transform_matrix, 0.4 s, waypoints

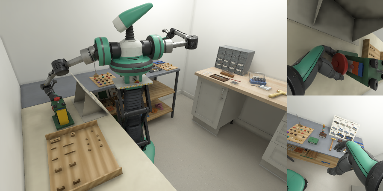R 370 -444 1242, -3 34 -94, 100 8 0, 72, tips 15 3 124, 24 91 126, 6 90 125, -10 41 66, -21 39 60. L 92 576 920, -95 4 -30, -19 71 68, 76, tips 14 4 125, 22 -88 126, 6 -87 126, -10 -43 56, -22 -42 51. Base. Camera -1166 377 1631, 81 -34 -48, -38 -92 2
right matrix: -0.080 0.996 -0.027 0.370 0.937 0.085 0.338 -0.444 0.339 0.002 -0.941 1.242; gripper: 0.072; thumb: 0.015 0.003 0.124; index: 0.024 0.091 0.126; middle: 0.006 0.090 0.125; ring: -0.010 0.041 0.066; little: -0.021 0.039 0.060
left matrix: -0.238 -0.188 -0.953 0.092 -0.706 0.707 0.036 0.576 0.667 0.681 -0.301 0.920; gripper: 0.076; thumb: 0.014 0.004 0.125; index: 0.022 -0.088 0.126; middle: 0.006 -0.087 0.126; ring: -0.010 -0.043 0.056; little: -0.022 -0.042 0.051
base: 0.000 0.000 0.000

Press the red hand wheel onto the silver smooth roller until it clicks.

right matrix: -0.080 0.996 -0.027 0.370 0.937 0.085 0.338 -0.445 0.339 0.002 -0.941 1.242; gripper: 0.073; middle: 0.007 0.091 0.125; little: -0.021 0.039 0.059
left matrix: -0.229 -0.181 -0.956 0.089 -0.734 0.677 0.048 0.573 0.639 0.713 -0.288 0.919; gripper: 0.062; thumb: 0.016 -0.031 0.125; index: 0.021 -0.070 0.125; middle: 0.005 -0.069 0.123; ring: -0.011 -0.043 0.055
